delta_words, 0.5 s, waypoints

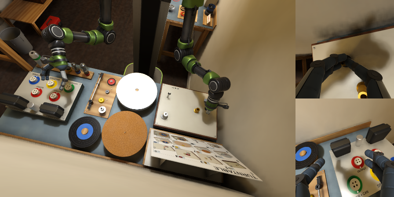R -434 666 364, -39 64 -66, -86 0 50, 90, tips 0 -54 145, 12 53 146, -12 53 146. L 468 790 299, 41 91 10, -41 29 -86, 0, tips 0 9 145, 12 -4 144, -12 -14 146. Base. Camera 889, 8 91 40, 100 -9 0

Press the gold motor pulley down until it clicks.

R right 0 tipaway 0 open 1t500500500i500500500m500500500 L up 1 tipaway 0 close 1t500501500i500500499m500499500 B500500500
